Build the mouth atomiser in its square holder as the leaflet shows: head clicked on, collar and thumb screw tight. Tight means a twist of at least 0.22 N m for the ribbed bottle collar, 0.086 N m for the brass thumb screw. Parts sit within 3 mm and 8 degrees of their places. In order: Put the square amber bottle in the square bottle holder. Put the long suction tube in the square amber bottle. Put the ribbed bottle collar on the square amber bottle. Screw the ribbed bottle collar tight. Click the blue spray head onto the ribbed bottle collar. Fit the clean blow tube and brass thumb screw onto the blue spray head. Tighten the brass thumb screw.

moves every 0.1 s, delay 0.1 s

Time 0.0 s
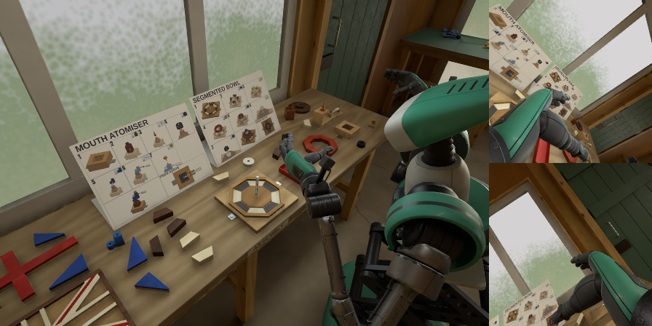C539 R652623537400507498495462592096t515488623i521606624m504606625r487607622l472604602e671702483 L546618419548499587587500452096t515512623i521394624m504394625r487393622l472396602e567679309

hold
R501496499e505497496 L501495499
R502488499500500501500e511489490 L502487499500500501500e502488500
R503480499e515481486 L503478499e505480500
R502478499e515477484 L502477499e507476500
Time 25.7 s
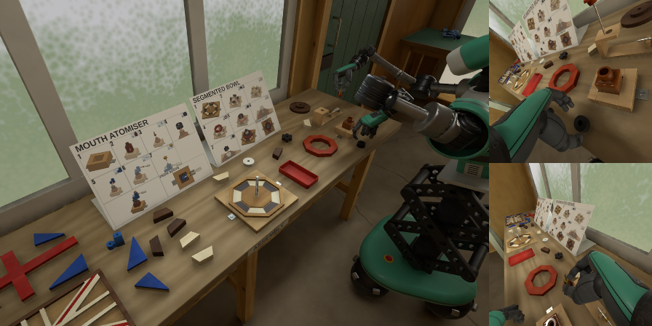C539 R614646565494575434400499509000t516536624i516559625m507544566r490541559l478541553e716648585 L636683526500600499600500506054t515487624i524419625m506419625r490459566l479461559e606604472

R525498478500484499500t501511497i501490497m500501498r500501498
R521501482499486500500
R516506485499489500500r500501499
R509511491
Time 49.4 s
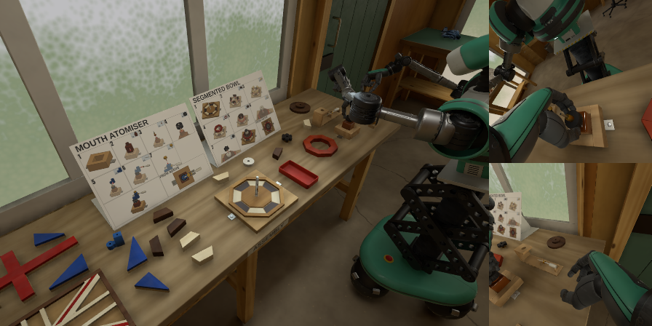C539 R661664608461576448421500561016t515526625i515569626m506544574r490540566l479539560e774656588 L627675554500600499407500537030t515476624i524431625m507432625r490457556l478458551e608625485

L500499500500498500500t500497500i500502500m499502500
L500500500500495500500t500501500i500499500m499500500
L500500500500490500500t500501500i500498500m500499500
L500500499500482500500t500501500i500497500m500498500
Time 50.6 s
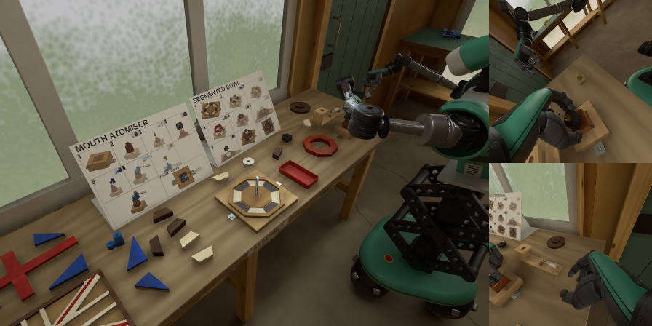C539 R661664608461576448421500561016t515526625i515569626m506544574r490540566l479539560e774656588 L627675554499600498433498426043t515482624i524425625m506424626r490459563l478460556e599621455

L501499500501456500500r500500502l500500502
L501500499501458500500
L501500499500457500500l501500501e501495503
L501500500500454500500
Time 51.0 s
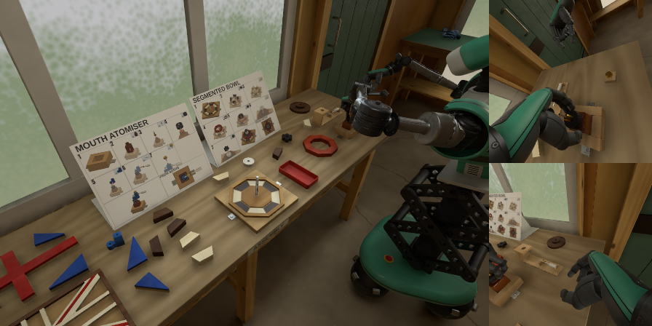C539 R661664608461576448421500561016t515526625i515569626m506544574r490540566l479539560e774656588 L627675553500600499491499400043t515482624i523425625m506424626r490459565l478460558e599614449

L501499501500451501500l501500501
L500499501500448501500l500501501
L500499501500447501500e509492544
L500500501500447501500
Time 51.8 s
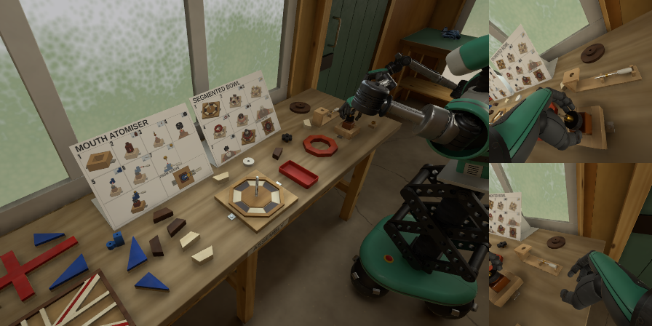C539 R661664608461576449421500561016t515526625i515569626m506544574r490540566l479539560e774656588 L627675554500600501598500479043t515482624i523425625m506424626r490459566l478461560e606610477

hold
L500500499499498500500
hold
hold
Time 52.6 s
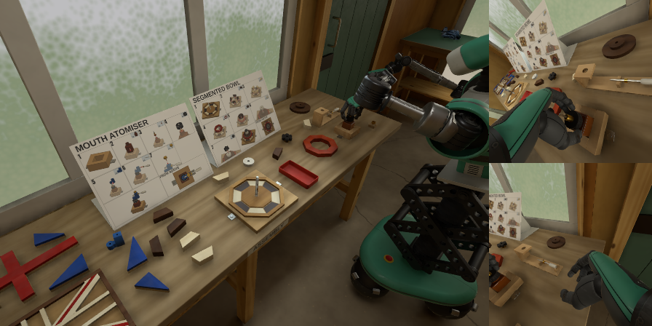C539 R661664608461576448421500561016t515526625i515569626m506544574r490540566l479539560e774656588 L627675554499600499600501502038t516480624i523427625m506427626r490459566l478461560e609609483

L500500500500512500500t499496500i500501500m500506500
L500500500500519500500t499500500m500506500
L500500499500534500500t500493498i500504499m500503498
L500500499500548500500t501481495i499510498m500508496r500500497l501499498e484499459
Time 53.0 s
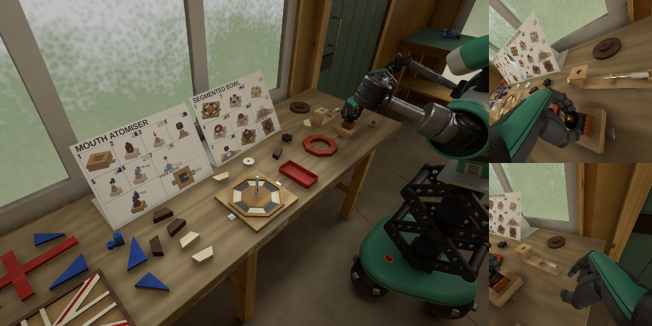C539 R661664608461576448421500561016t515526625i515569626m506544574r490540566l479539560e774656588 L627675554499600499599500485032t515478625i524430625m506432626r490459566l478461560e608608479

L500500499500555500500t502476493i499511497m500510495
L500499499500556500500t502474492i498513496m500513495r500500497l501499497e486506450
L500499499500556499500t502472491i498514496m499514495r500500497l501500497
L501499499501554499500t502467488i498517495m499517493e495504464
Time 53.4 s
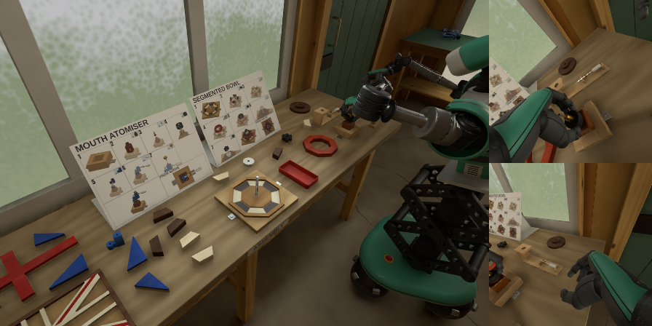C539 R661664608461576448421500561016t515526625i515569626m506544574r490540566l479539560e774656588 L627675554499600498563499422029t516475624i524431625m506432625r490459563l479460557e602609461

L500500500501550499500t502465486i498518494r500500497l500500498
L500499500501545499500r500500497l500500498
L499499500500542499500l500500498
L499499500500542499500r500499497l500499498
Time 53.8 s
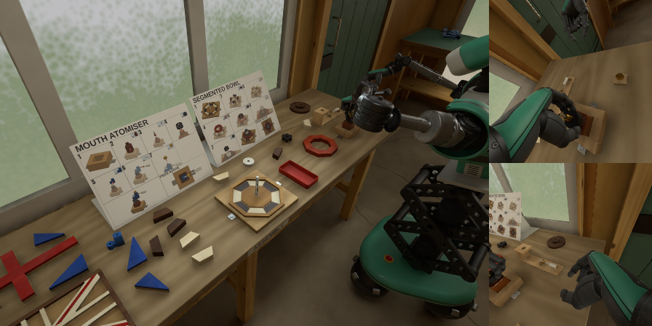C539 R661664608461576448421500561016t515526625i515569626m506544574r490540566l479539560e774656588 L627675554499600499496499400027t516475624i524432625m505432625r490460560l479460554e600612450

L499499500500542499500e497527509
L499500500500545499500
L500500500500551499500r500499499l500499498
L500500500500555499500
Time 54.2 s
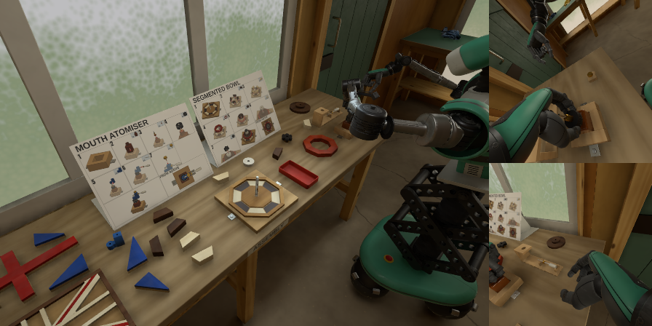C539 R661664608461576449421500561016t515526625i515569626m506544574r490540566l479539560e774656588 L627675554499600499439499421027t516474624i524432625m505432625r490459557l478459552e599621454

L500500500499557500500e511509549
L501499500499545500500i497519494r499499499
L501499499499524500500t497468487m501517493
hold
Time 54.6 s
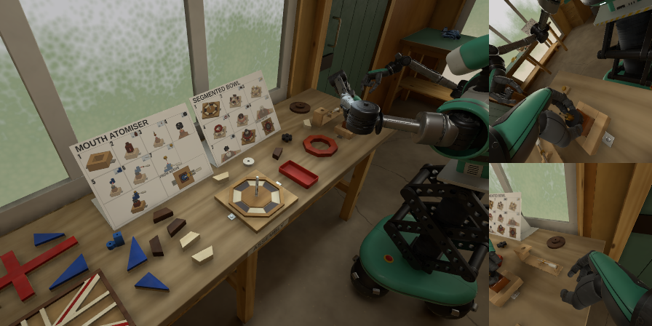C539 R661664608461576449421500561016t515526625i515569626m506544574r490540566l479539560e774656588 L627675554499600500402499482027t523474624i523430625m505434625r490458556l478458551e602626471

Lt490467487m501514494
L500499497500501500500
Lt489467487
hold
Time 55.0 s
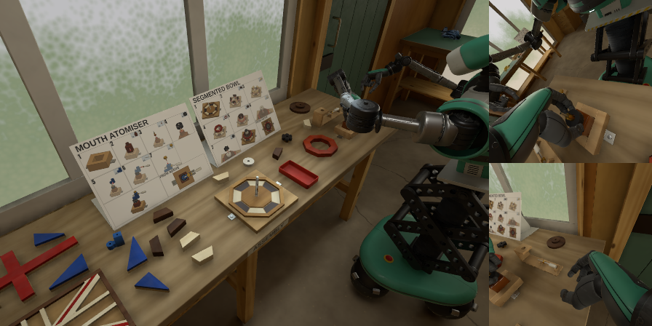C539 R661664608461576448421501561016t515526625i515569626m506544574r490540566l479539560e774656588 L627675554500600500401500488026t524474624i522430625m505434625r489457556l478458551e603626473

L500499498499509501500t487467487
L500499498499523501500
L501500498500526500500t486468486m501515493
L500499498500516500500
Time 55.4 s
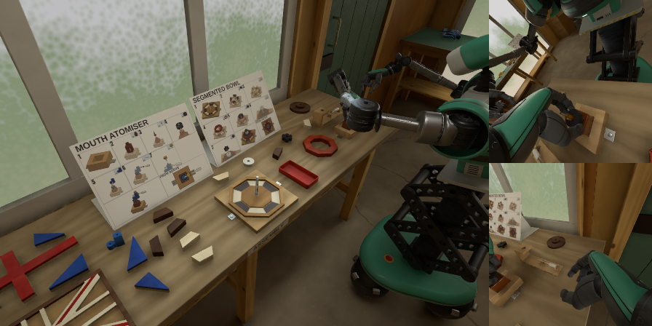C539 R661664608461576448421500561016t515526625i515569626m506544574r490540566l479539560e774656588 L627675554500600499400500502026t524474624i522430625m504434625r489457556l478458551e604626476

Lt484467486e502496505
hold
hold
hold
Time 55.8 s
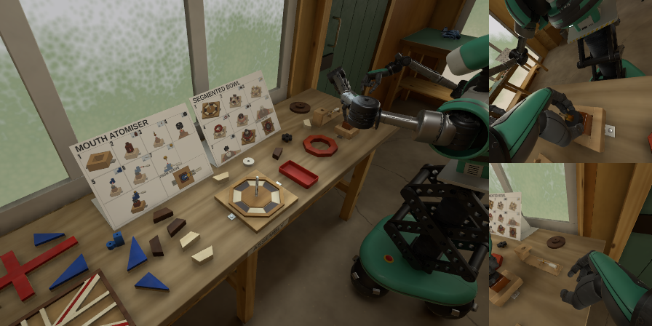C539 R661664608461576448421500561016t515526625i515569626m506544574r490540566l479539560e774656588 L627675554500600499401500514026t524473624i522430625m504434625r489457556l478458551e605626479

L500499499500500501500t492483495i500511498m501508497
L500500499500497501500t501500500i499500500m500501500
L500499500500492500500t500501500i499499500m500499500
L499500500500485500500t500501500i499498500m500499500
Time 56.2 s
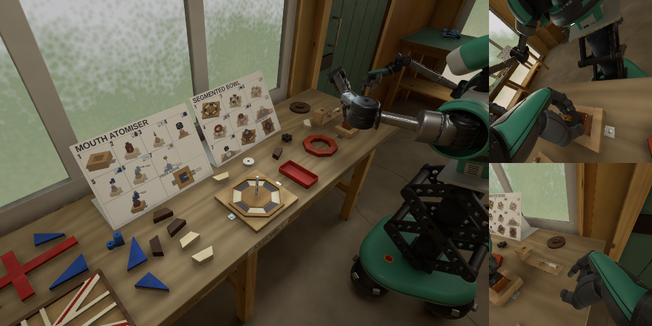C539 R661664608461576448421500561016t515526625i515569626m506544574r490540566l479539560e774656588 L627675554499600499400499510028t525475624i522429625m504433625r489457556l478458551e605626478

L499500499500474500500t499501500i500498500m500498500
L500499499500464500500t500502500i500497500m500498500e488496466
L500499499500458500500t496510500i500492500m501491500r500500503l500501503
L500499499500457500500t494509500i501493500m502489499r500501504
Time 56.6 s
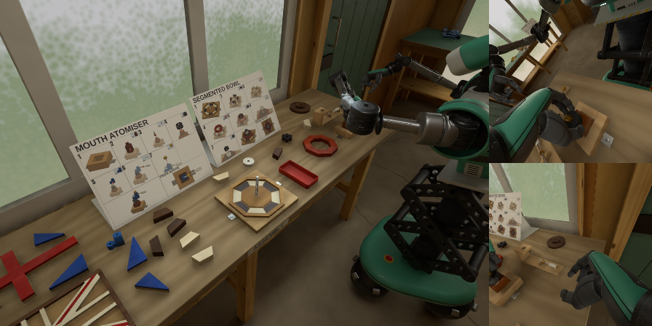C539 R661664608461576448421500561016t515526625i515569626m506544574r490540566l479539560e774656588 L627675554499600499405499469034t524477624i522426625m504430625r489457556l478458551e602626469

L501500499501457500500t493507500i501496500m502492500r500502507l501502506e494490464
L501499500501460500500t495502500i502500500m501498500l501501503
L501498500501474499500t496500500i501501500m501501500r500500504
Lr500500502l500500502
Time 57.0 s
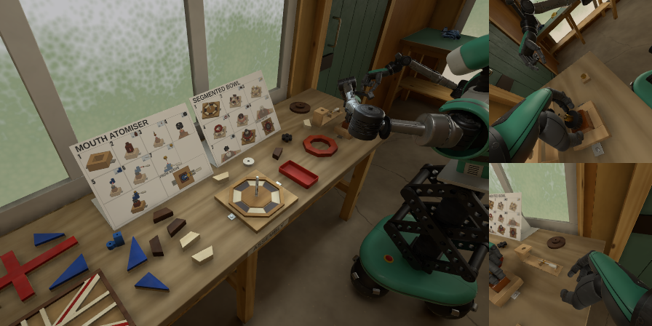C539 R661664608461576449421500561016t515526625i515569626m506544574r490540566l479539560e774656588 L627675554499600499437499422049t517485624i523421625m506421625r490459563l478460556e599622455

L500500500501498500500r500500502
hold
Lr500500502l501500502
L500498499
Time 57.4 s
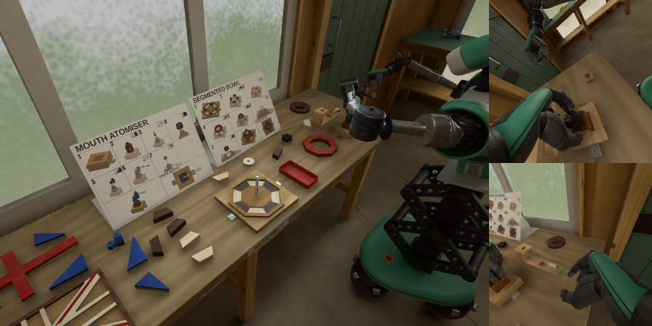C539 R661664608461576448421500561016t515526625i515569626m506544574r490540566l479539560e774656588 L627675554500600500441500420048t515485624i524422625m506422625r490459565l478461558e599621453

L500491500
L500483500
L501473500
L501467499e501487500
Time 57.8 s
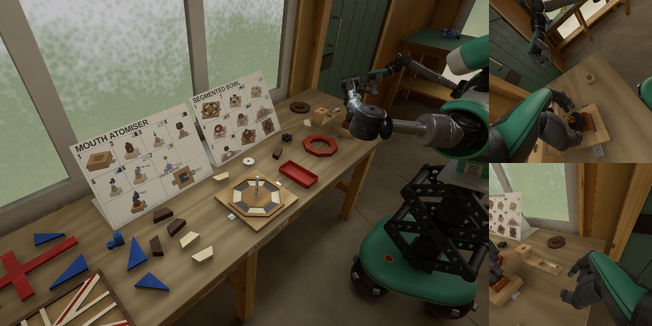C539 R661664608461576448421500561016t515526625i515569626m506544574r490540566l479539560e774656588 L627671554500600500441500420048t515485624i524422625m506422625r490459566l479461559e599620453

L501465500499500500500e502483502
L502467501
L503471502498501498500
L504478503
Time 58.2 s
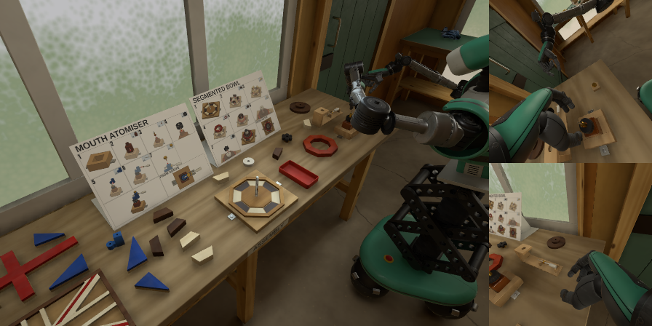C539 R661664608461576449421500561016t515526625i515569626m506544574r490540566l479539560e774656588 L627656554500600499441499420048t515485624i524422625m506422625r490459566l479461559e600615454

L503483503500501500500
L502488501501500502500
L501493499
hold
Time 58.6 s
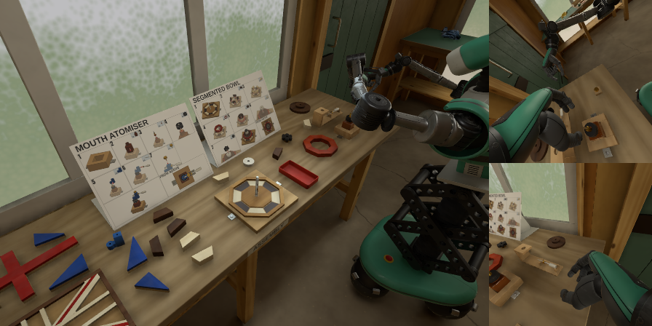C539 R661664608461576448421500561016t515526625i515569626m506544574r490540566l479539560e774656588 L628650555500600499440499420048t515485624i524422625m506422625r490459566l479461559e600612456

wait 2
B500501500
L500500500 B500506500
B501513500
B501520500
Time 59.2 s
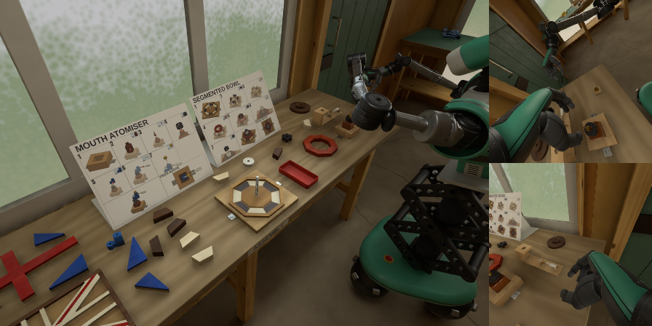C539 R661664608461576448421500561016t515526625i515569626m506544574r490540566l479539560e773656587 L628650554500600498440498420048t515485624i524422625m506422625r490459566l479461559e600612455

B501526500
B501533500
B502539500
B502545500
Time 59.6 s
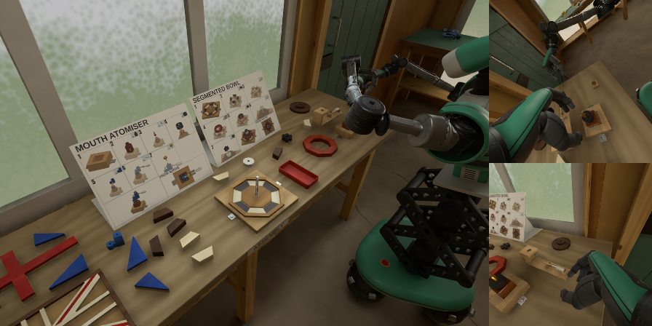C539 R653664601461576448421500561016t515526625i515569626m506544574r490540566l479539560e765656580 L620650548500600498440498420048t515485624i524422625m506422625r490459566l479461559e592612448

B502550500
B502555500
B502560500
B503565500
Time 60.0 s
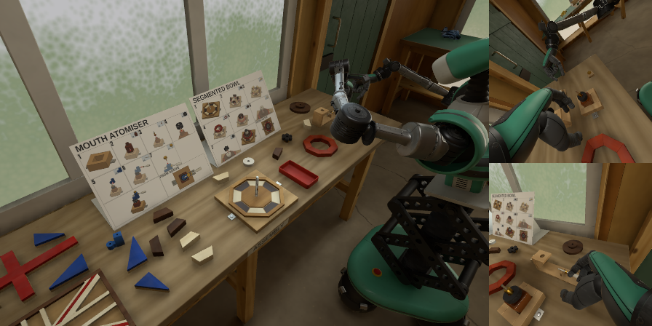C539 R637664587461576448421500561016t515526625i515569626m506544574r490540566l479539560e750656567 L604650534500600498440498420048t515485624i524422625m506422625r490459566l479461559e576612435

B503568500
B503571500
B503573500
B503575500
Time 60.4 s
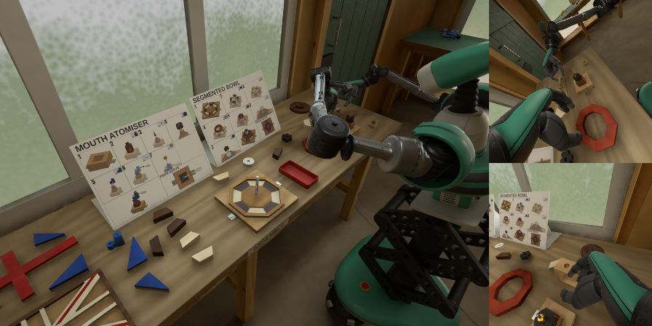C539 R616664569461576448421500561016t515526625i515569626m506544574r490540566l479539560e729656548 L583650515500600498440499420048t515485624i524422625m506422625r490459566l479461559e555612416

B503575500
B503576500
B503576501
B503576500
